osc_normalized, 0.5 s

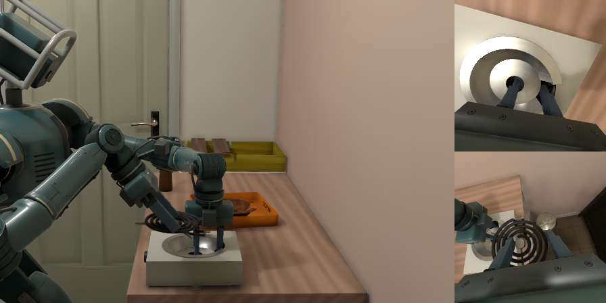R 466 -202 946, 62 15 -77, 25 -97 1, 64. L 513 -29 810, 0 0 -100, 98 20 0, 41. Base. Camera 710 -1285 1332, -12 97 -21, 99 13 3

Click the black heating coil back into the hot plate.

[0.000, 0.000, 0.000, 0.000, 0.000, 0.000, 0.01, -0.004, 0.000, 0.010, 0.000, 0.000, 0.000, 0.24, 0.000, 0.000, 0.000]
